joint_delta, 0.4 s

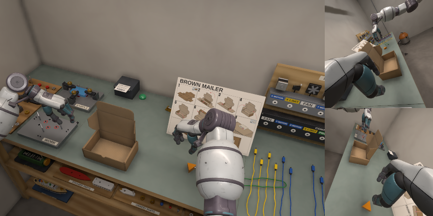R joints 89 41 -46 69 88 -79 -46, 874 -300 174, 3 0 -100, 45 89 1, 49, tips 21 24 153, 30 92 154, 6 94 154. L joints 66 29 -9 83 78 -93 -50, 801 254 156, 8 -23 -97, -33 91 -24, 24, tips 21 -27 153, 22 -89 154, 8 -54 93. Torso joints 472. Base. Camera 195 -451 1009, 69 26 -68, 38 -92 3

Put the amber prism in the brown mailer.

R462491490430502544438503t500498500i500502500m500501501 L499500500499500500499500t500500500i500500500m500500500 B500500500
